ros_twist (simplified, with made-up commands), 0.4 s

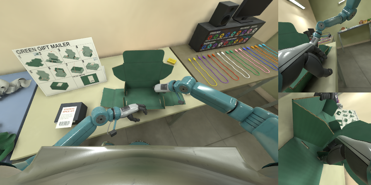R 492 -134 23, 42 -5 -90, 14 99 1, 0, tips 12 40 124, 21 51 126, 3 52 124. L 303 -13 50, -9 -56 -82, -61 68 -40, 40, tips 15 -19 124, 21 -74 125, 4 -75 125. Base. Head 0 57. Camera 132 0 564, 54 0 -84, 0 -100 0

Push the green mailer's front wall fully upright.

right_twist: {linear: {x: 0.003, y: -0.004, z: -0.021}, angular: {x: 0.13, y: -0.02, z: 0.53}}
right_gripper: {position: 0.000}
right_thumb: {thumb_x: 0.000, thumb_y: 0.000, thumb_z: 0.000}
right_index: {index_x: 0.000, index_y: 0.000, index_z: 0.000}
right_middle: {middle_x: 0.000, middle_y: 0.000, middle_z: 0.000}
left_twist: {linear: {x: 0.000, y: 0.000, z: 0.000}, angular: {x: 0.00, y: 0.00, z: 0.00}}
left_gripper: {position: 0.038}
left_thumb: {thumb_x: 0.000, thumb_y: 0.000, thumb_z: 0.000}
left_index: {index_x: 0.000, index_y: 0.004, index_z: 0.000}
left_middle: {middle_x: 0.001, middle_y: 0.006, middle_z: 0.001}
cmd_vel: {linear: {x: 0.000, y: 0.000}, angular: {z: 0.000}}
head: {pan: 0.00, tilt: 0.00}
